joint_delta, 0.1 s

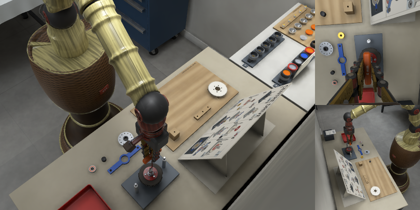R joints 18 25 23 72 0 60 -98, 672 -213 195, 0 -1 -100, 99 -17 0, 14. Torso joints 245. Base. Camera 908 -507 1039, -34 45 -83, 79 61 1

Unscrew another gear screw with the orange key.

R500499501502502498207486
